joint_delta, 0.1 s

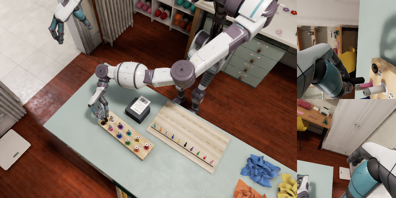R joints 95 46 -49 97 57 -104 47, 751 -292 586, -1 0 -100, 98 -20 -1, 119, tips 21 -13 152, 30 130 154, 6 130 155. L joints 81 -7 -95 53 14 -89 41, 840 -111 136, 18 77 -61, -98 21 -2, 2, tips 22 -42 153, 24 -73 155, 9 -56 79. Torso joints 549. Base. Camera 1027 415 1242, -35 -33 -87, -70 72 1

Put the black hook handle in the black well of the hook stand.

R501499500501500499502500t500500500m500500500 L481449491403480550505498t501492498i501507498m500499500 B500500500
